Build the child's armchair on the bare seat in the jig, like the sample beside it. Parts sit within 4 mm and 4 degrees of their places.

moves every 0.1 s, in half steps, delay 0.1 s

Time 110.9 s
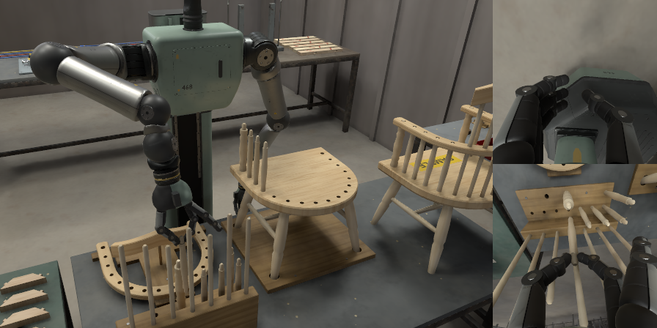C529 R464661459519596480589491544006t500487645i523589640m500510646r477589639e387572504 L505810692500600500543500410020t500520645i523482646m500482646r477482646e537673667

R500390510i500497502r500493504e498446520
R506396518502498502500i500495503r500493504e504448520
R517400528502496500500r500494503
R537412545500492500500i500498501r500495502
R551432561500488500500i500499501
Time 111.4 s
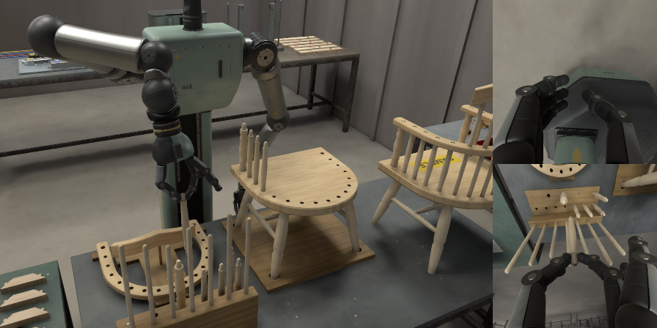C529 R467633464520596481588491546006t500487645i523585642m500510646r477580644e386558509 L505810692500600500543500410020t500520645i523482646m500482646r477482646e537673667

R565456571500486502500
R571478573500484500500e546476505
R575492575500484500500i500503498e548480503
R574496577500484500500e554486501
R574500577500482500500e556490501
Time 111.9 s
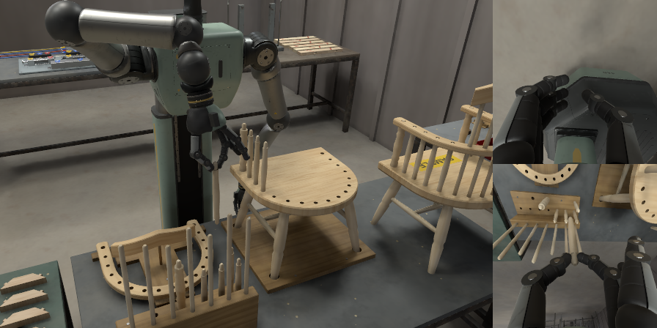C529 R483625482521596483582492557006t500487645i523585643m500510646r477578645e397551511 L505810692500600500543500410020t500520645i523482646m500482646r477482646e537673667

R574500579500482500500e560490505
R574500579500484498500e564490507
R574500577502484498500e566492509
R573500575502482500500
R571500573500484500500
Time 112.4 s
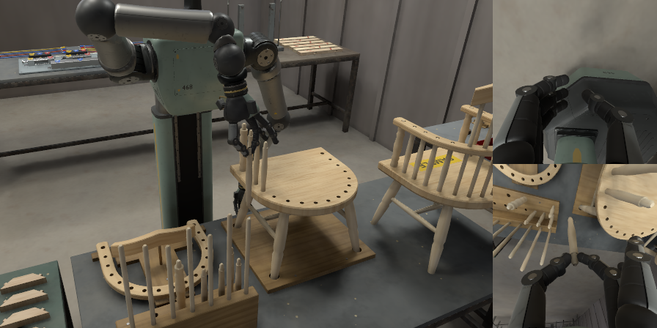C529 R504625503524596487572492569006t500487645i523586642m500510646r477578645e414547513 L505810692500600500543500410020t500520645i523482646m500482646r477482646e537673667

R557500559500488498500
R539498543500490498500
R518498522
R502498506
hold
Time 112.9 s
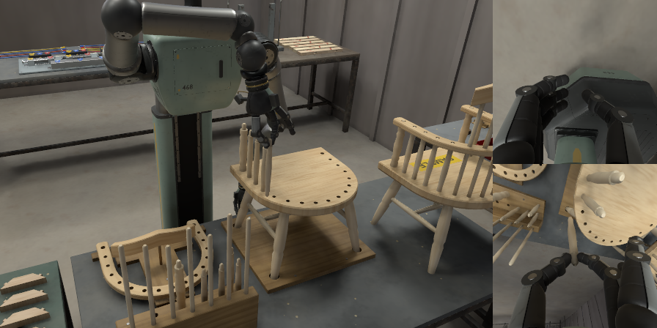C529 R518625517525596490564492577006t500487645i523586642m500510646r477578645e427547516 L505810692500600500543500410020t500520645i523482646m500482646r477482646e537673667

hold
R508500514
R517504530
R523508540498500502500
R525510543e540494519
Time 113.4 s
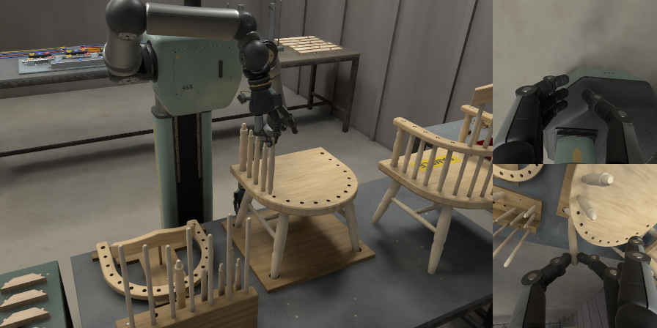C529 R521626521525596490564492577006t500487645i523586642m500510646r477578645e430547517 L505810692500600500543500410020t500520645i523482646m500482646r477482646e537673667

R519512532
R508512516
R500516506
R498518502
R496518502
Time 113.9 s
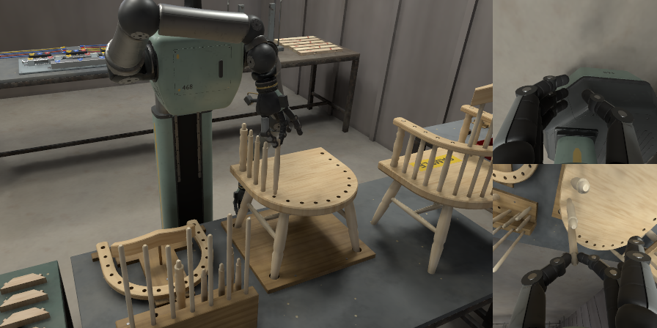C529 R525630527524596489564493577006t500487645i523586642m500510646r477578645e436547519 L505810692500600500543500410020t500520645i523482646m500482646r477482646e537673667

R498516502
R498508500
hold
hold
hold
R496506502
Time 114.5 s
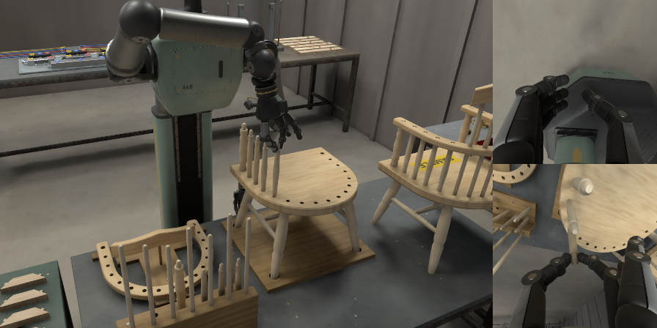C529 R525633527524596489564493577006t500487645i523586642m500510646r477578645e437549518 L505810692500600500543500410020t500520645i523482646m500482646r477482646e537673667

R498512502t500506497m500491496
R498514500t500502499i500501500m500497499
R498512500t500499500m500501500
hold
Rt500499500
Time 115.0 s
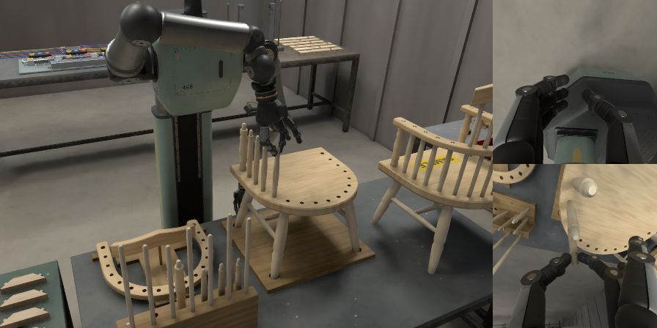C529 R525637527524596489564493577008t500486645i523586642m500512647r477578645e437551517 L505810692500600500543500410020t500520645i523482646m500482646r477482646e537673667

Rt500498500i500499501m500501500
Rt500496500i500499501m500503500r500502499
Rt500493500i500506496m500507500r500509495
R498494502t500495500i500511492m500506500r500517491
R498478502t500497500i500509493m500504500r500517490
R496460500r500513492
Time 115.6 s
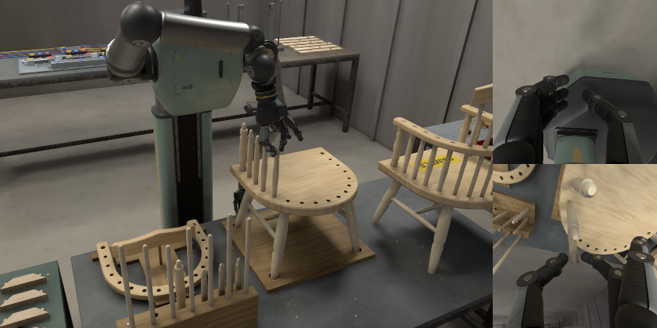C529 R525636527524596489564493577020t500480645i523591639m500518647r477589639e437551517 L505810692500600500543500410020t500520645i523482646m500482646r477482646e537673667

R488446494i500510492r500510492
R474444485t500499500i500511491m500501500
R449460467500504500500i500509492e448478495
R423486450500506500500i500504496m500501500r500504496e426490483
R411498442500506500500t500499500i500503497r500504496
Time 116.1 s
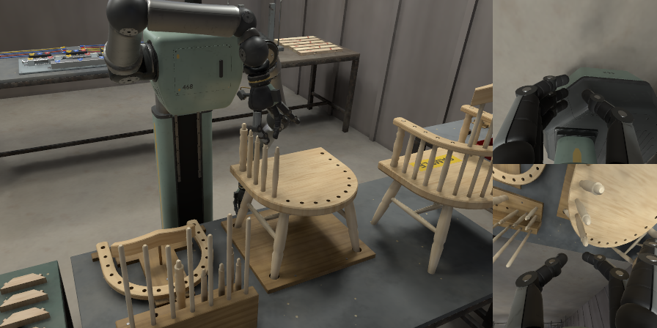C529 R517624522524596488565493575022t500479645i523600631m500519647r477599632e430545518 L505810692500600500543500410020t500520645i523482646m500482646r477482646e537673667

R411502440500506500500
R411502440500508500500i500504496r500503498
R411502442500508500500i500504496
R413500442500506500500r500504497e416510496
R413500442500506500500r500502498
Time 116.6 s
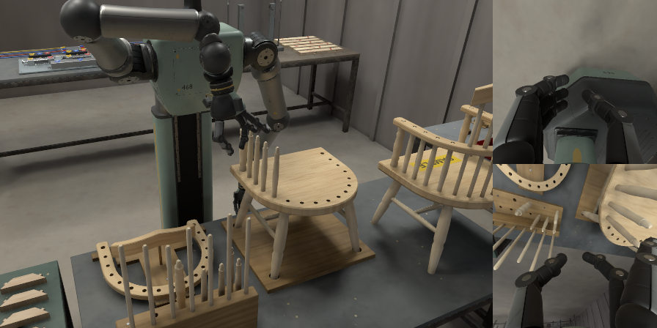C529 R493625505524596487570492571023t500478645i523599632m500520647r477601631e405548512 L505810692500600500543500410020t500520645i523482646m500482646r477482646e537673667

R413500442500506500500
R413502440500508500500e426502515
R411502440500508502500r500502498e430496521
R413500442500506500500e434510517
R413500442500506500500
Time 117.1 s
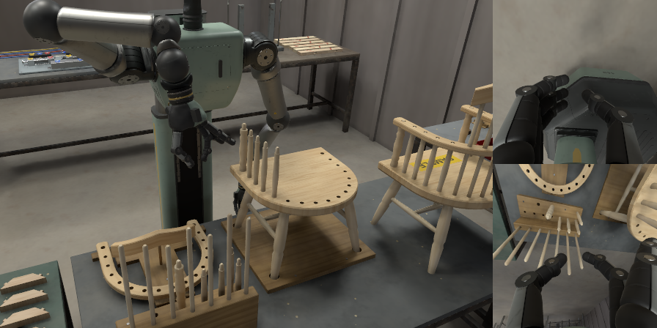C529 R469626488523596486574492567023t500478645i523599632m500520647r477600631e383550514 L505810692500600500543500410020t500520645i523482646m500482646r477482646e537673667

R413500442500508500500
R415502442500508500500
R413502442500506500500e452520515
R413500444500506502500e458516515
R413498442498508500500e464516513
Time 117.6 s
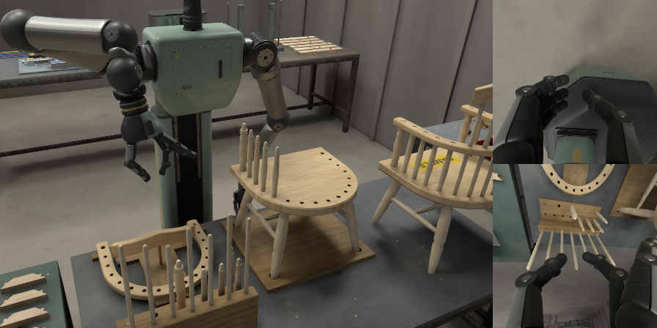C529 R445626471523596485578491562023t500478645i523599632m500520647r477601631e366557518 L505810692500600500543500410020t500520645i523482646m500482646r477482646e537673667

R417500442498508500500e470516511
R417500442500506500500e476516510
R419500444500506500500e482512508
R429500453498506502500
R445500465498506502500
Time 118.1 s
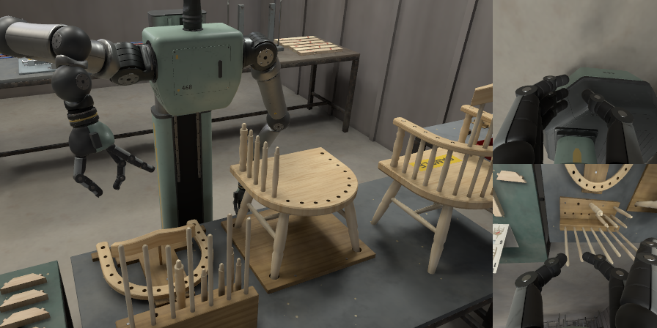C529 R423627455523596484582490557023t500478645i523599632m500520647r477601631e358561521 L505810692500600500543500410020t500520645i523482646m500482646r477482646e537673667

R462498477
R482498490
hold
hold
hold
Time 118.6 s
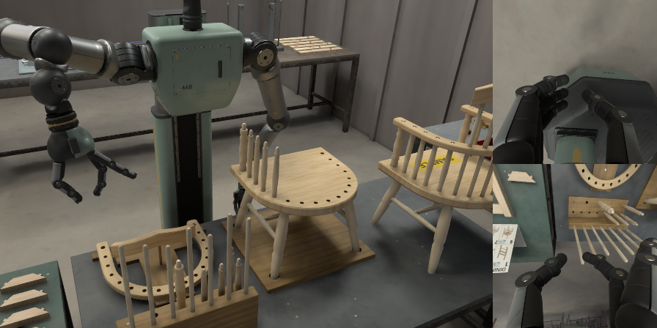C529 R416627450522596483583491555023t500478645i523599632m500520647r477601631e357563521 L505810692500600500543500410020t500520645i523482646m500482646r477482646e537673667

hold
hold
R502498504
hold
R502496502
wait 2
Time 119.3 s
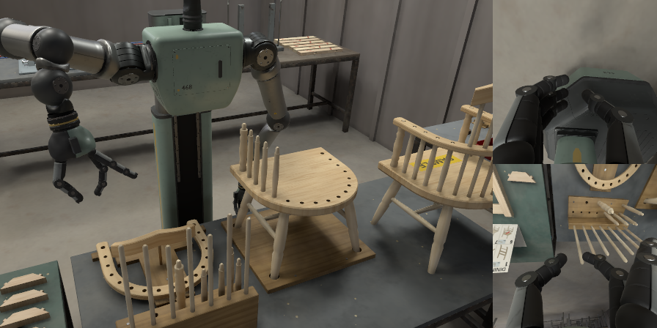C529 R416627450522596483583491555023t500478645i523599632m500520647r477601631e357563521 L505810692500600500543500410020t500520645i523482646m500482646r477482646e537673667

hold
B500507498
B500518495
B500531492
B501542489
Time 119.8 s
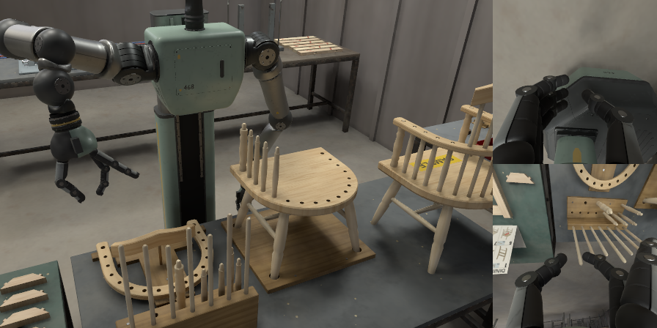C529 R418627452522596483583491554023t500478645i523599632m500520647r477601631e360562523 L509809693500600500542500409020t500520645i523482646m500482646r477482646e540673668

B501552486
R504496504500500500500 B502558484
B502561483
B502562483
B501560483
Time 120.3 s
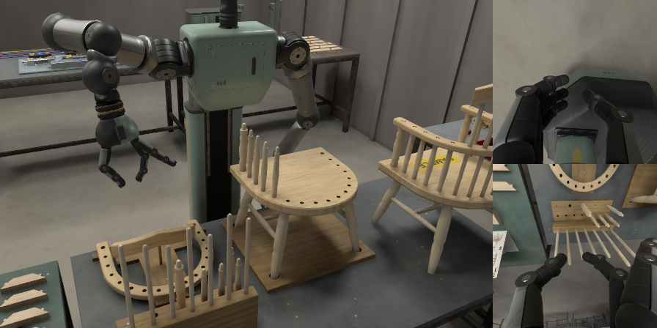C529 R437627467520596482586491550023t500478645i523599632m500520647r477601631e381562540 L542810702500600500537500407020t500520645i523482646m500482646r477482646e569673675

B501555484
B501549487
B501541489
B501529492
B500516495
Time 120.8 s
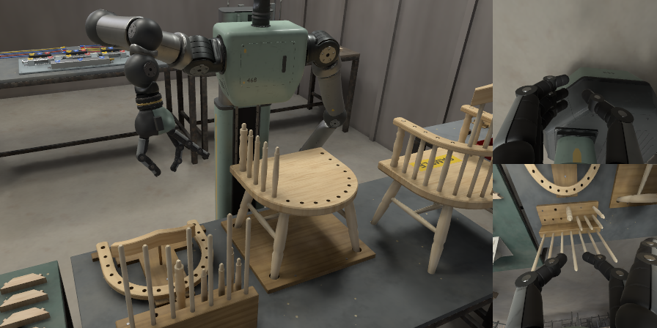C529 R453626479519596481589491545023t500478645i523599632m500520647r477601631e402563556 L569810708500600500532500405020t500520645i523482646m500482646r477482646e598673680

hold
hold
hold
hold
hold
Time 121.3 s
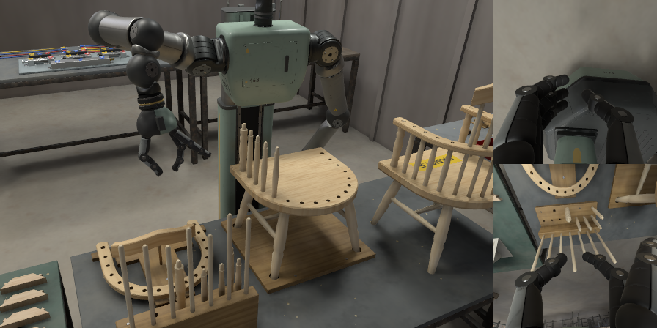C529 R454627480520596481589491544023t500478645i523599632m500520647r477601631e405563558 L573810709500600500532500405020t500520645i523482646m500482646r477482646e602673680

hold
hold
hold
R500514500
R502534496
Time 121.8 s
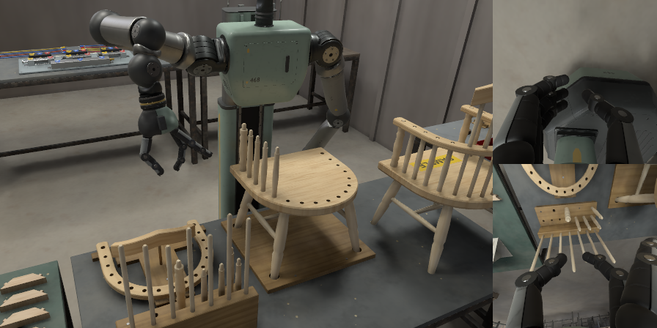C529 R455627480520596480589491545023t500478645i523599632m500520647r477601631e405563558 L573810709500600500532500405020t500520645i523482646m500482646r477482646e602673680

R504558494
R504574490
R504586488
R506590488
R506594490
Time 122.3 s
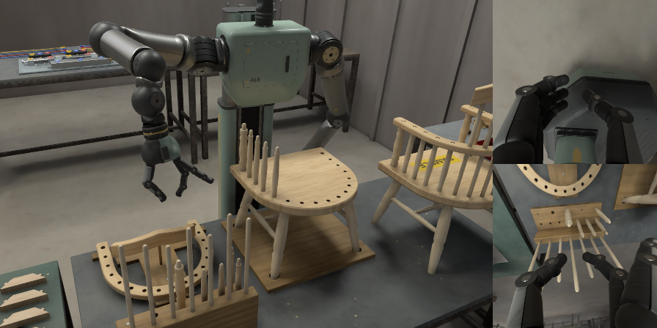C529 R456647477519596481589491544023t500478645i523599632m500520647r477601631e405569555 L573810709500600500532500405020t500520645i523482646m500482646r477482646e602673680

R504594488e502554480
R504594488
R504596488
R506588488
R504574490
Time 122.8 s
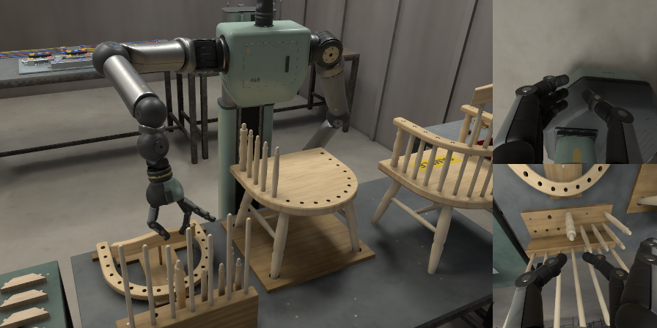C529 R457673473519596481589491544023t500478645i523599632m500520647r477601631e407582549 L573810709500600500532500405020t500520645i523482646m500482646r477482646e602673680

R502556494
R502538498
R502516500
hold
hold
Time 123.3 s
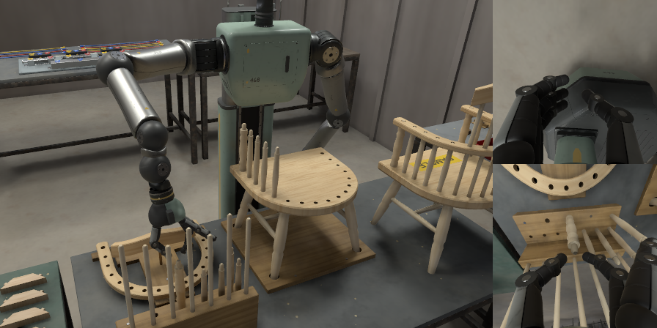C529 R458685471519596481589491544023t500478645i523599632m500520647r477601631e410588546 L573810709500600500532500405020t500520645i523482646m500482646r477482646e602673680

hold
R504508496498500502500
R506518494
R506524494
R502524496t500502500i500504497m500498500r500502498
R502520498t500503499i500503497m500495498r500501499
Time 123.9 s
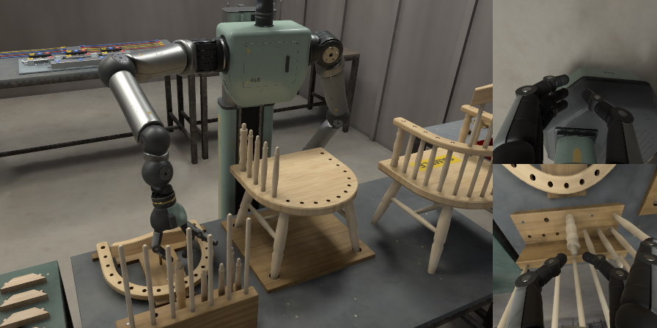C529 R459689470519596480589492544023t500478645i523599632m500520647r477601631e412589544 L573810709500600500532500405020t500520645i523482646m500482646r477482646e602673680

R500516500t500501500i500503497m500498500r500502498
R500510500t500504500m500496500
Rt500504500m500496500
Rt500505500m500495500
Rt500505500m500495500
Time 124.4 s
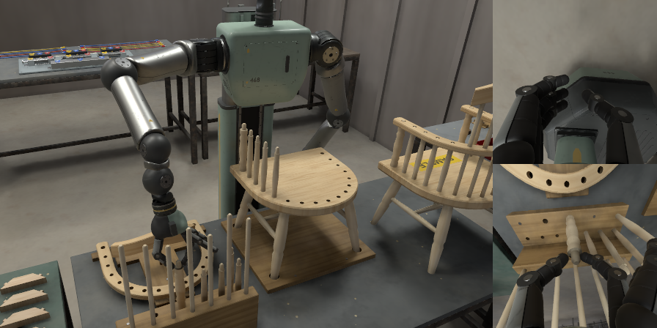C529 R459693469519596480589492544016t500482645i523602629m500515647r477600632e413591543 L573810709500600500532500405020t500520645i523482646m500482646r477482646e602673680

Rt500505500m500496500
R500496502t500501499m500497498
R500480502t500504498i500497503m500492496r500501499
R502460504t500507497i500494505m500487494r500497502e498476504
R502440504t500508497r500494505
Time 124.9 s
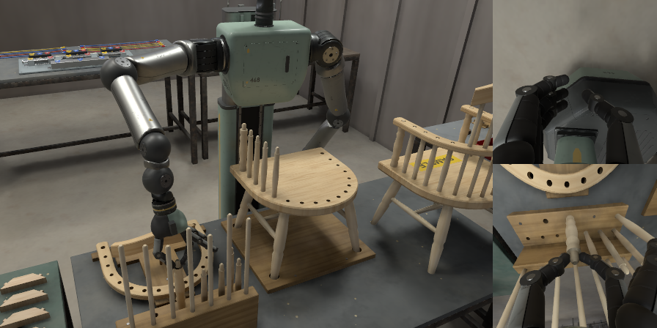C529 R459692469519596480589492544011t500484645i523602629m500513646r477600632e413591544 L573810709500600500532500405020t500520645i523482646m500482646r477482646e602673680

R500424506i500494505r500493505
R498406508t500508497i500494505r500495503
R498400510i500493505r500496502
R498394508i500493505r500494504
R500390508r500493504
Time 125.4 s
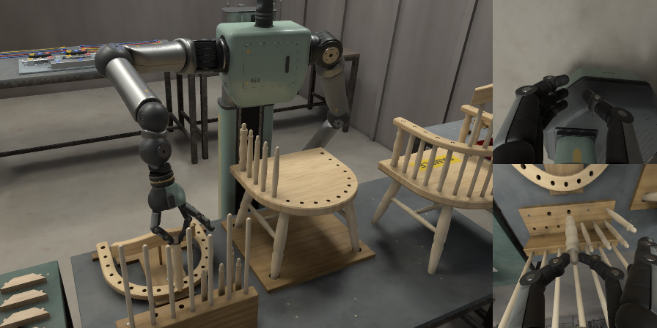C529 R458670471519596480589492544009t500485645i523593637m500512646r477590639e409582548 L573810709500600500532500405020t500520645i523482646m500482646r477482646e603673680

R498390510i500494503r500493504e502454510
R500394510e506450510
R508396512i500496502r500496502
R520396518502498500500i500495503r500496502
R539410527502494502500i500494503e522448506
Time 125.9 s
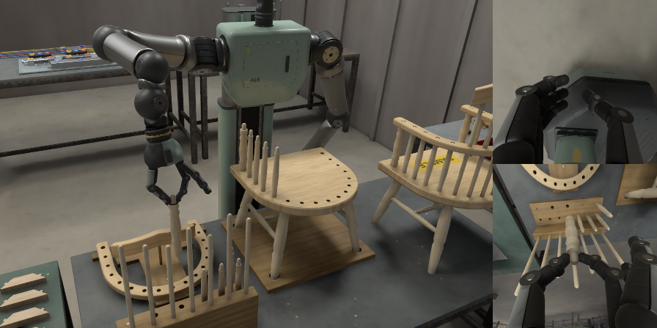C529 R459641473519596480589492545009t500485645i523585642m500512646r477582643e408570551 L573810709500600500532500405020t500520645i523482646m500482646r477482646e602673680

R559422535500490502500e526444507
R579446542500488500500e528448505
R589470546500486500500e528462499
R593486546500484500500e530478491
R595496546500484500500e532486487
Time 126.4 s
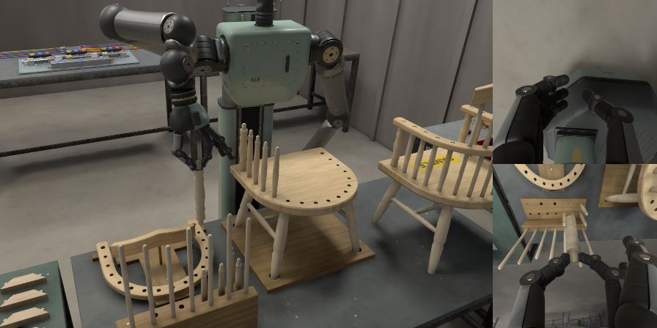C529 R476624483520596482585493553009t500485645i523579645m500512646r477579645e415557553 L573810709500600500532500405020t500520645i523482646m500482646r477482646e602673680

R595500546500486500500e536486485
R595498548500486498500e540486483
R593498546502486498500e544486483
R595498546502484500500
R597498546500484500500
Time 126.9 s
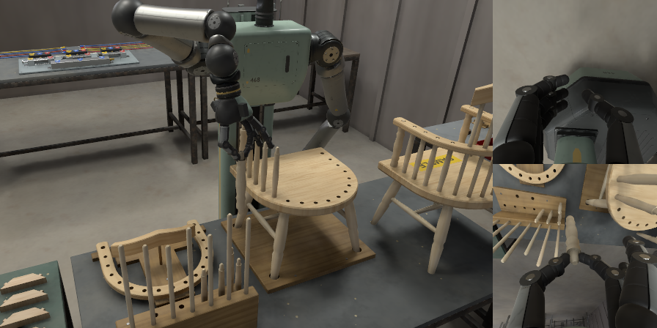C529 R502623495522596485577492564009t500485645i523579645m500512646r477579645e425553549 L573810709500600500532500405020t500520645i523482646m500482646r477482646e602673680

R593500546500486498500
R593500550500486498500e558486485
R591498552500486498500e562484489
R587498562500484500500e560486491
R581498568500486500500e556490493
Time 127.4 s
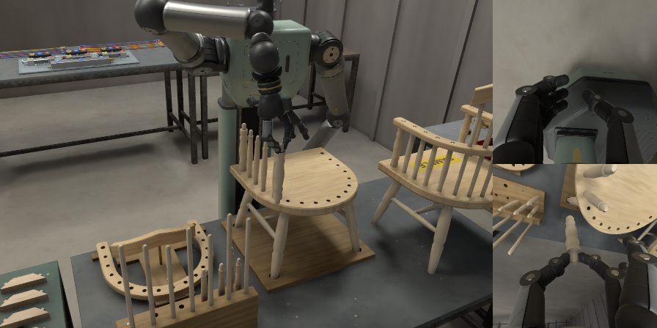C529 R528624508524596488567492574009t500485645i523579645m500512646r477579645e442549544 L573810709500600500532500405020t500520645i523482646m500482646r477482646e602673680

R571498573500488498500e548490497
R562500581500488498500e544490501
R554500591500490500500
R546498593500490500500
R544498597500490498500
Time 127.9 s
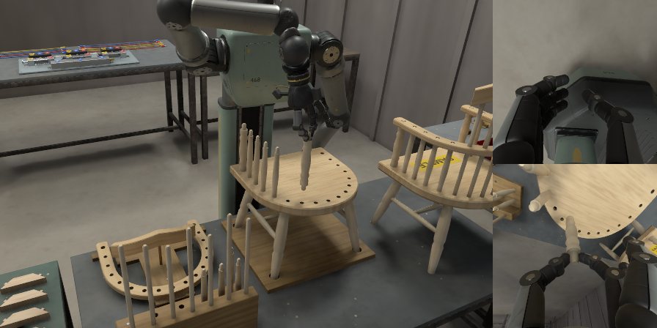C529 R546624527525596491558492581009t500485645i523579645m500512646r477579645e456546544 L573810709500600500532500405020t500520645i523482646m500482646r477482646e602673680

R544500597500490498500
R544500595502492500500
R544500597502492500500e558484515
R544500597500490500500e560482519
R542500597500490500500e562486521
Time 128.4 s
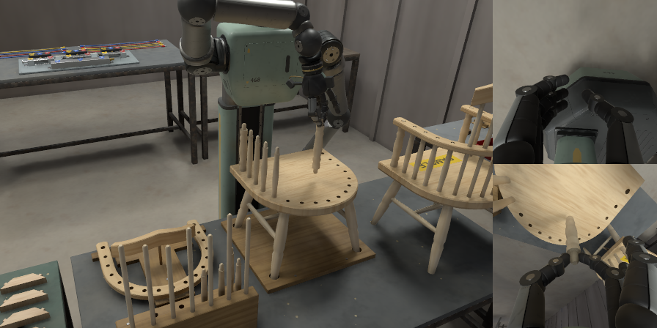C529 R560624556526596493551492586009t500485645i523579645m500512646r477579645e469543546 L573810709500600500532500405020t500520645i523482646m500482646r477482646e602673680

R542500597500492498500e564490523
R542498595500492498500e565490527
R542498597502490500500e569490531
R542500597502490500500e569492537
R542500597500490500500
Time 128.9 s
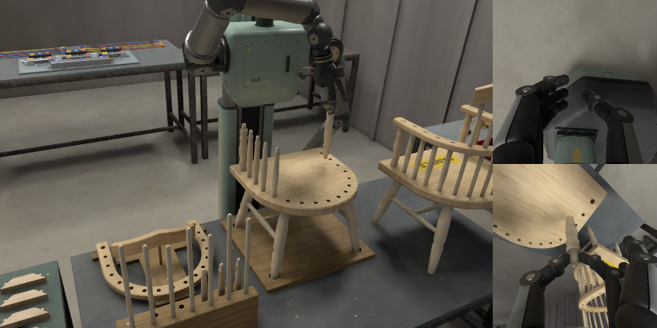C529 R573625582526596496543492590009t500485645i523579645m500512646r477579645e488539554 L573810709500600500532500405020t500520645i523482646m500482646r477482646e602673680

R540500593500492498500
R533500575500494498500
R521500552
R509498526500496500500
hold
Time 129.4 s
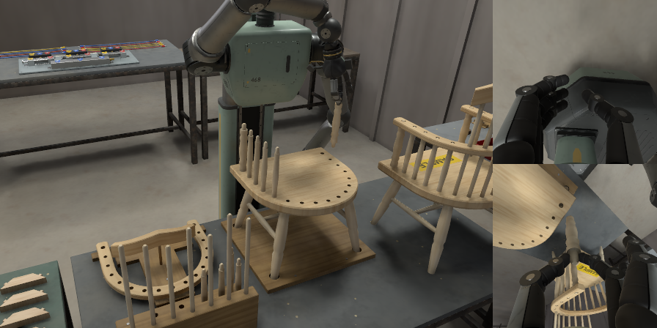C529 R583625604526596497537493592009t500485645i523579645m500512646r477579645e504538565 L573810709500600500532500405020t500520645i523482646m500482646r477482646e602673680

R496498500502500498500
hold
R498498500
hold
hold
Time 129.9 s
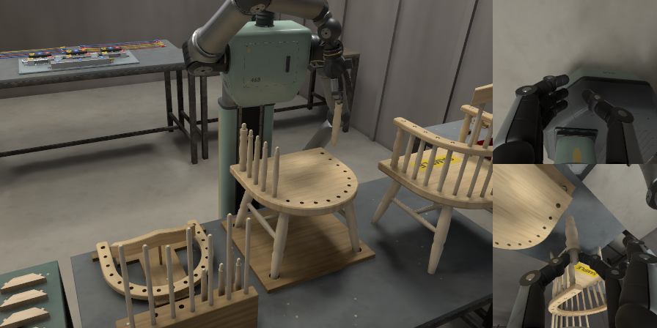C529 R583625605527596498536492593009t500485645i523579645m500512646r477579645e504538565 L573810709500600500532500405020t500520645i523482646m500482646r477482646e602673680

R496498500
R494500500
hold
hold
hold
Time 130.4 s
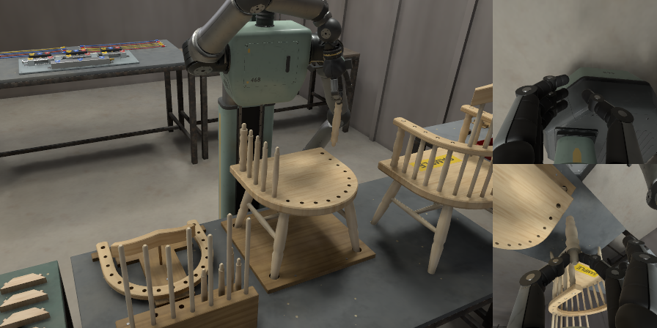C529 R583625605527596498536492593009t500485645i523579645m500512646r477579645e504538564 L573810709500600500532500405020t500520645i523482646m500482646r477482646e602673680

R484498496
R468500489498500502500
R456502483
R456504483500500502500
R468508487
